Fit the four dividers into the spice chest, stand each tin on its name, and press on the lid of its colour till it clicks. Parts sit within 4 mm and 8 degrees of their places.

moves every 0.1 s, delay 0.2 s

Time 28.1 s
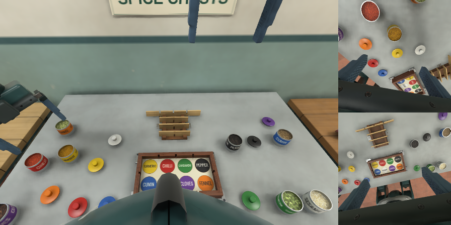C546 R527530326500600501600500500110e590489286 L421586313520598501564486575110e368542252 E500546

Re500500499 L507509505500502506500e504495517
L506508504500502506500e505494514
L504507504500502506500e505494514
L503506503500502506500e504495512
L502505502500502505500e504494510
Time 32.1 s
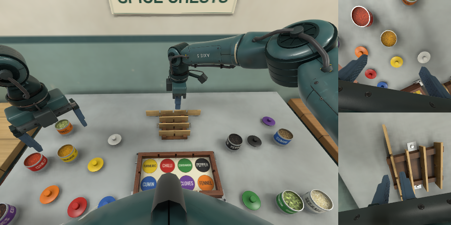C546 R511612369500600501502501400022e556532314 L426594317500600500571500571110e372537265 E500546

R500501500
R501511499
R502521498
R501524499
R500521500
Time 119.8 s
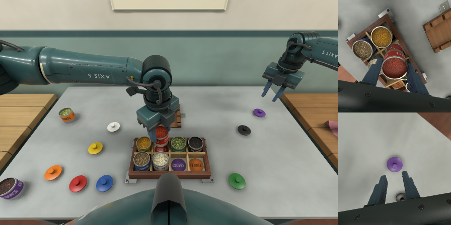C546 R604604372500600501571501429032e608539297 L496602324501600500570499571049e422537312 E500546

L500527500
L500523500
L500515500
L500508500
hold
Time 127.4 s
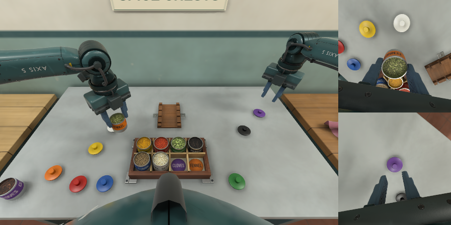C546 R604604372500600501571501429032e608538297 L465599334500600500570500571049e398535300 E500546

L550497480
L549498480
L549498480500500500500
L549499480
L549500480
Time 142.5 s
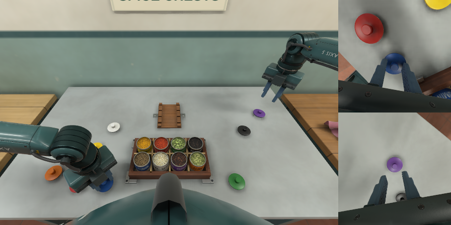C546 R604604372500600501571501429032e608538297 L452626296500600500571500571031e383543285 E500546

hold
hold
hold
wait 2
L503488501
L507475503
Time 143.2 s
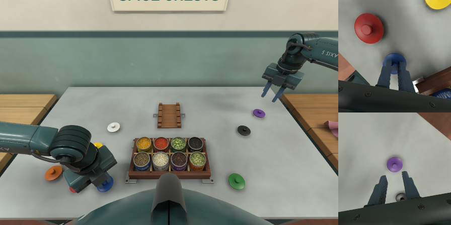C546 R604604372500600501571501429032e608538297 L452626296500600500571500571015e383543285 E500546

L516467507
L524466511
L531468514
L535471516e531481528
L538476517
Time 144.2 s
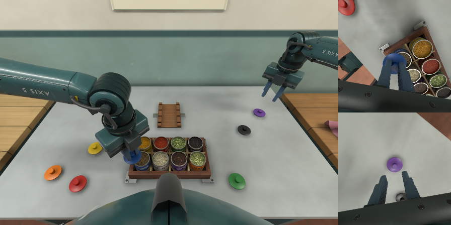C546 R604604372500600501571501429032e608538297 L479602308500600500570500571015e406531305 E500546

L500501500
hold
hold
hold
L499509501
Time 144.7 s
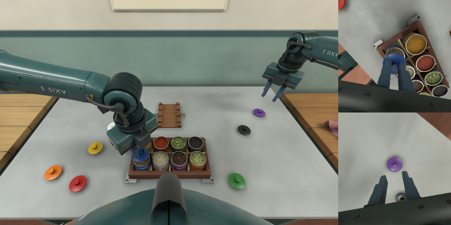C546 R604604372500600501571501429032e608538297 L481603309500600500571500571015e408531305 E500546

L499517502
L500518502
L500515501
L500512500
L500511500
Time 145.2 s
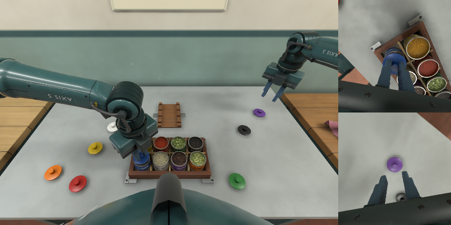C546 R604604372500600501571501429032e608538297 L481610310500600500571500571015e408535306 E500546

L500512500
L500515500e504504502
L499514500e502504501
L500513500
L499506500
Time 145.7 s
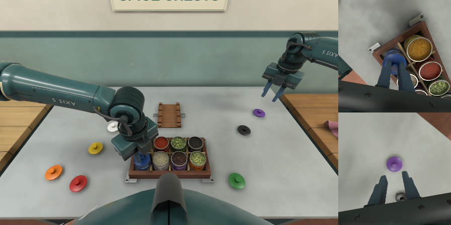C546 R604604372500600501571501429032e608538298 L481611310500600500571500571015e409535307 E500546

L499499500
L500495500
L500492499
L500494499
L500497500
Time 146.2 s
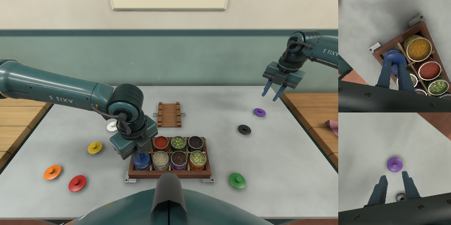C546 R604603372500600501571501429032e608537297 L481609309500600500571500571015e408534306 E500546

hold
hold
L500505500
L500509500
L500507500
L500502500500500500517
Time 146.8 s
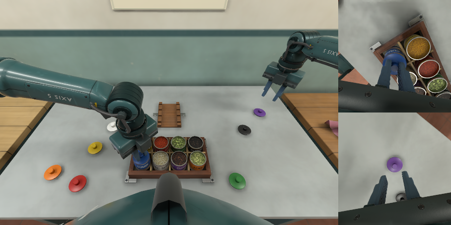C546 R604603372500600501571501429032e608537297 L481610310500600500571500571015e408535306 E500546

hold
hold
hold
L499499500
L499488501
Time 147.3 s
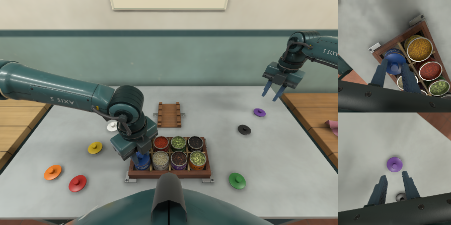C546 R604603372500600501571501429032e608537297 L481611310500600500571500571032e408535306 E500546

L496477505
L486477516
L476484528
L470495536e480497487
L469503537
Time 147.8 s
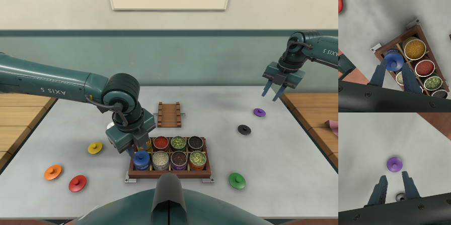C546 R604603372500600501571501429032e608537297 L477603314500600500571500571032e403531303 E500546

L470508536
L469511536
L469513537
L470515536
L471516535
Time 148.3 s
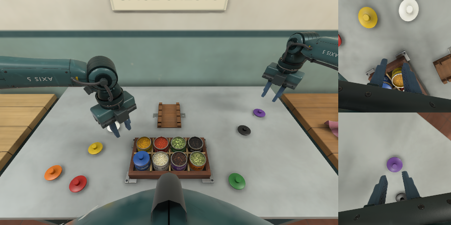C546 R604604372500600501571501429032e608538297 L461606333500600500571500571032e396535298 E500546

L472517534
L476518529
L482516522
L490510512
hold
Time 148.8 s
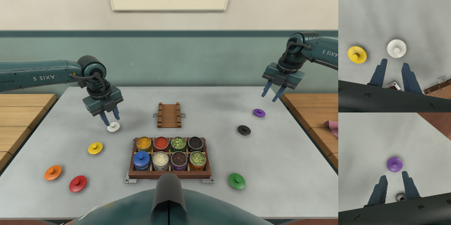C546 R604604372500600501571501429032e608538297 L446615350500600499571500571032e396540298 E500546

hold
hold
L501510499500500499500e501502502
L501519498e502504502
L500520498e502507501
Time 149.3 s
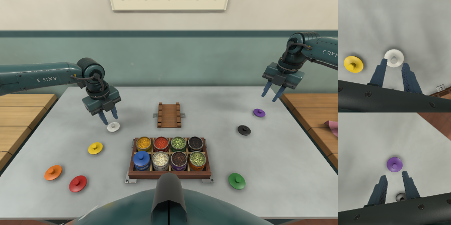C546 R604604372500600501571501429032e608538297 L445617352500600500571500571032e396541299 E500546

L500514500
L500509500
L500505500
hold
hold
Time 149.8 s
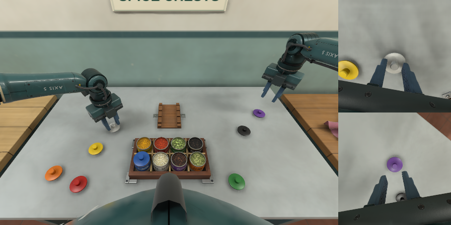C546 R604605372500600501571501429032e608538297 L445626352501600500571500571032e397544299 E500546

L500500500501500500468
hold
hold
hold
hold
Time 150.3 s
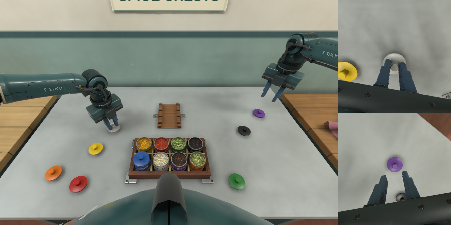C546 R604604372500600501571501429032e608538297 L445626352501600501571499571016e397544299 E500546

hold
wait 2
L502487498
L505474496
L514467489
L524470480499500500500
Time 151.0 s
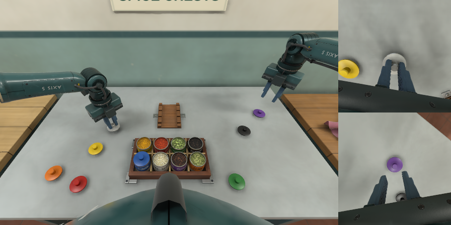C546 R604604372500600501571501429032e608538297 L446621351501600501571499571015e396542298 E500546

L531474474
L534478471
L535483470
L537485469e515487509
L536488470e517488510
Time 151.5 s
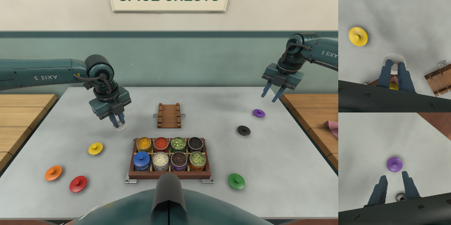C546 R604604372500600501571501429032e608538297 L462608338501600501571499571015e398536300 E500546

L537489469e521493512
L538490469500500500500e523494513
L537493469
L538495469
L536498470
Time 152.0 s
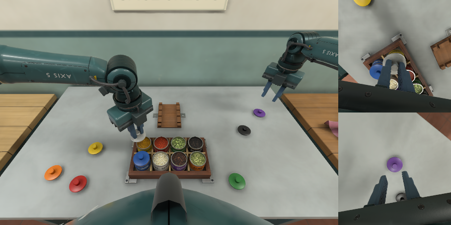C546 R604604372500600501571501429032e608538297 L481601322500600501570499571015e409530306 E500546

L531503474
L524508480500500500500
L514507489
hold
hold
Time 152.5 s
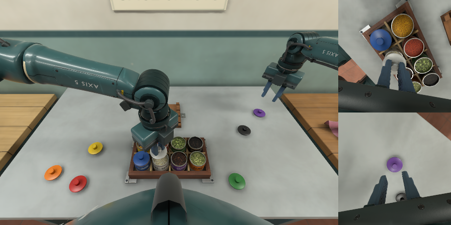C546 R604604372500600501571501429032e608538297 L496603310500600501570499571015e422531311 E500546

hold
hold
L500509500
L499518500
L500519500
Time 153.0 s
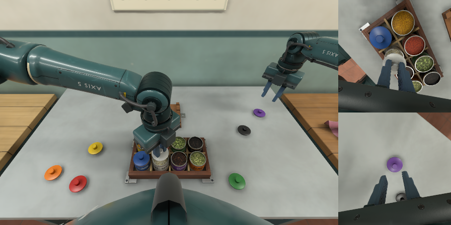C546 R604604372500600501571501429032e608538297 L496604310501600501570499571015e422532311 E500546

L500515500
L500512500
L500512500
L500512500
L500515500
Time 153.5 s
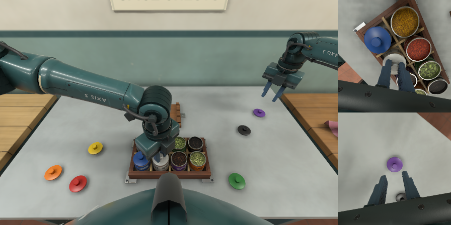C546 R604604372500600501571501429032e608538297 L496611310501600501570499571015e423536312 E500546

L500514500
L500512500
L500506500
L499499500
L500495500
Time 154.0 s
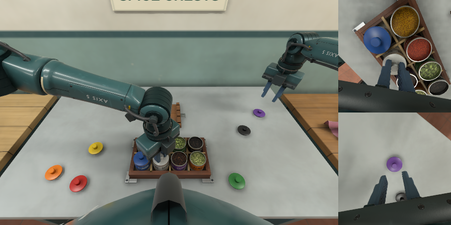C546 R604604372500600501571501429032e608538298 L496611310500600501571499571015e423536312 E500546

L500492500
L500493499
hold
hold
hold
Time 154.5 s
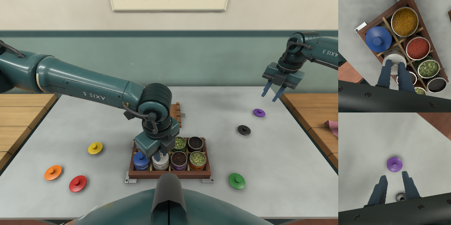C546 R604604372500600501571501429032e608538297 L496609309501600501570499571015e423535312 E500546

L500505500e500498500
L499509500
L500507500
L500502500500500500517
hold
hold
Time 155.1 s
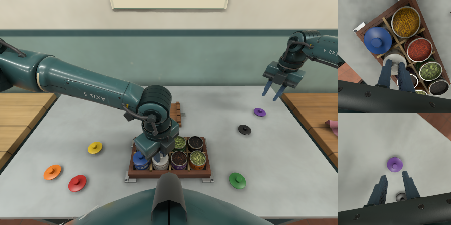C546 R604603372500600501571501429032e608537297 L495611309501600500570499571015e423534312 E500546

hold
L499498501
L497487501
L492476502
L476476507
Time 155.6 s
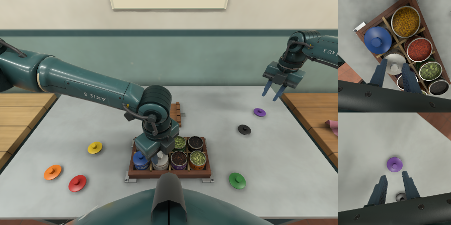C546 R604603372500600501571501429032e608537297 L495610310500600500570499571032e422533312 E500546

L459486511
L450496514
L449504514499500500500
L449509514e457505473
L450511514e464503473
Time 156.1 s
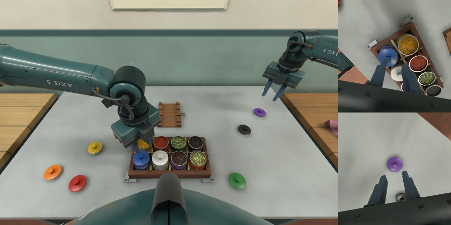C546 R604603372500600501571501429032e608537297 L477602315501600501570499571032e402531302 E500546

L450513515
L451515514
L452516514500500500500
L453517514
L459518511
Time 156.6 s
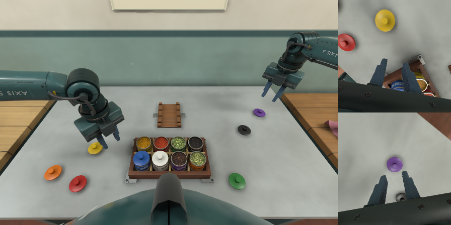C546 R604604372500600501571501429032e608538297 L451609322501600500571500571032e385535287 E500546

L468517509
L483510505
L495503502
hold
hold
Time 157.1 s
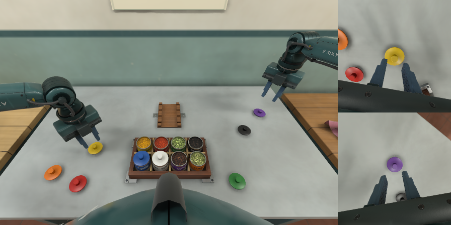C546 R604604372500600501571501429032e608537297 L435617327501600500571500571032e380538281 E500546

L500500500
L500502500
L499510501
L499518501e502504504
Re500502500 L499519500e502503505
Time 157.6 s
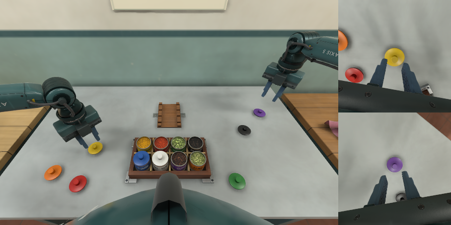C546 R604604372500600501571501429032e608538297 L435618327500600500571500571032e380539281 E500546

L500515500
L500509500
L500504500
hold
hold
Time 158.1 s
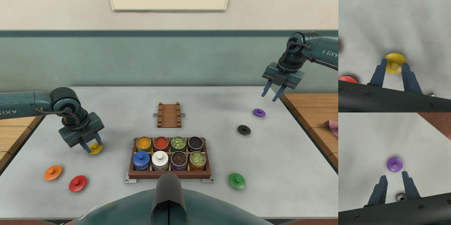C546 R604604372500600501571501429032e608538297 L434625327500600500571500571032e381541283 E500546

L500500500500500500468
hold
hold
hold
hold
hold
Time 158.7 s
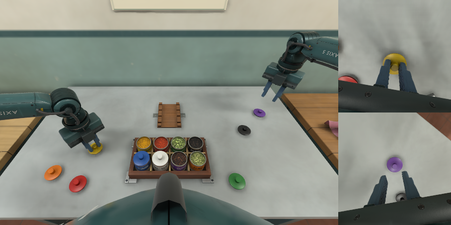C546 R604604372500600501571501429032e608538297 L434625327500600500571500571016e381541283 E500546

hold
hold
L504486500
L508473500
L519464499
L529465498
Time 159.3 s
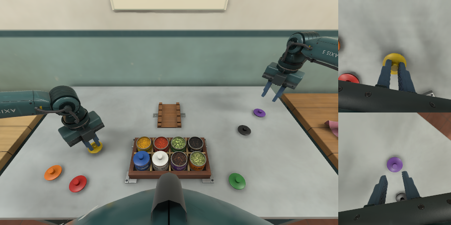C546 R604604372500600501571501429032e608538297 L436620327500600500571499571016e381539282 E500546

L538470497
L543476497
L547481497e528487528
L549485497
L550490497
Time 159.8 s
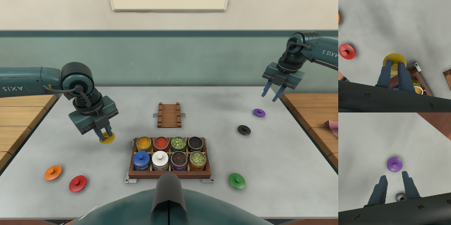C546 R604604372500600501571501429032e608538297 L456605326500600500570500571015e390532293 E500546

L549494497
L542499497
L533503498
L519504499501500500500
hold
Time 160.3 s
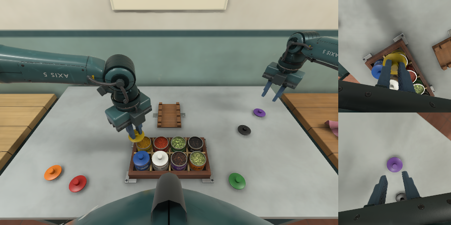C546 R604604372500600501571501429032e608538297 L479602324500600500570500571015e408531305 E500546

hold
hold
hold
L500509501
L499518501
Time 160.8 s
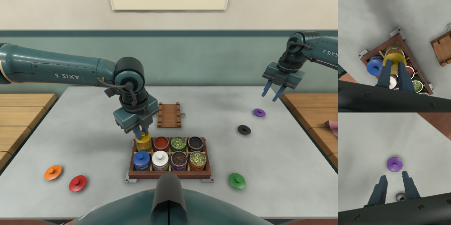C546 R604604372500600501571501429032e608538297 L481603324500600501570499571015e410531306 E500546

L499519501
L500515500e503504502
L500512500
L500511500
L500512500
